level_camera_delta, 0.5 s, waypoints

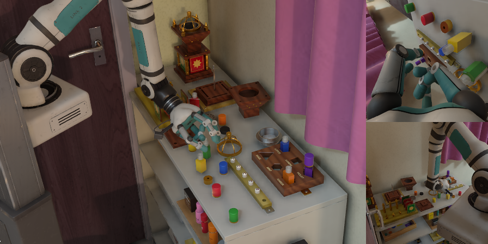R -3 1016 1395, 61 52 -60, 55 27 79, 31, tips 0 -27 147, -21 7 87, -10 -14 112, -16 22 146, -39 -13 146. Base. Camera 1115, -4 55 83, 100 8 0

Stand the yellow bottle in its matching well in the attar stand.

R465499508501507501502t500500500i501499506m498498493r500500500l500500500
